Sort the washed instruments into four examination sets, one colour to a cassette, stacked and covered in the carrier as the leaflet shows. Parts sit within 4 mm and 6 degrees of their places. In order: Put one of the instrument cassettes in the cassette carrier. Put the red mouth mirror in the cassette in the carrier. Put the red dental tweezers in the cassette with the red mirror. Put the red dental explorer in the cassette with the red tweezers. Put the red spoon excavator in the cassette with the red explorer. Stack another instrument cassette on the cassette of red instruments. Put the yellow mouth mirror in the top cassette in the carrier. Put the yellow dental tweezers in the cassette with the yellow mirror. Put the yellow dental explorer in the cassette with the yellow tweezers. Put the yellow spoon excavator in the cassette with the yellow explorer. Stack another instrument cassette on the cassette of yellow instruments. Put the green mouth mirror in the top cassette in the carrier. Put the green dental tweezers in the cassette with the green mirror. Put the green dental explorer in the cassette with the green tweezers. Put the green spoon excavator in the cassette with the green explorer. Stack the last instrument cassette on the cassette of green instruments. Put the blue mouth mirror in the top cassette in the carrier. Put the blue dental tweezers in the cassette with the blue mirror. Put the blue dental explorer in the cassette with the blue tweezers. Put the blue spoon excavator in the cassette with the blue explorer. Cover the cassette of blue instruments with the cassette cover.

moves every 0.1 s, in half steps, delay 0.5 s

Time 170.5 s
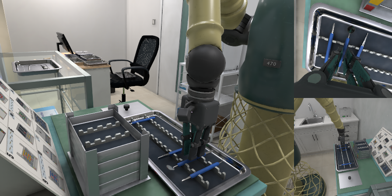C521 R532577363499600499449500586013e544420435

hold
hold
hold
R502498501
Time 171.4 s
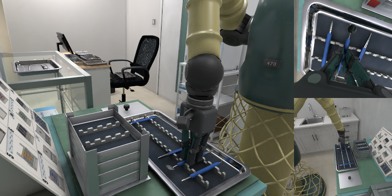C521 R532582364499600499449500586009e544423432

R477406499500446500500e442498569
R459412497500440500500e428516567
R441430495500440500500
R419450491500438500500
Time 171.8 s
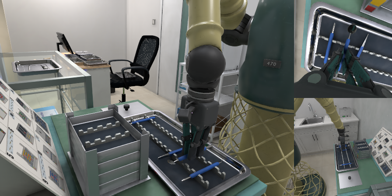C521 R532575363499600499445500583009e543419437

R404470490502438501500
R392486490502440501500
R384496488500442500500e417592511
R378502488499442502500e423596505
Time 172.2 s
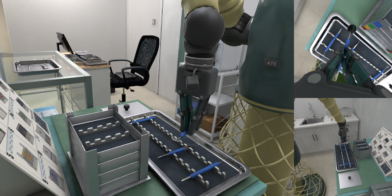C521 R527556363499600499418500557009e535414453

R378504488499442502500e436594496
R380504488499442502500e445594487
R386506488499446502500e456590480
R410520492499456502500e466584470
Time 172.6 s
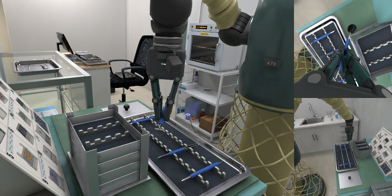C521 R507548361500600500401500514009e520423464

R439534495499470502500
R472536497499484504500
R494528498
R504516499
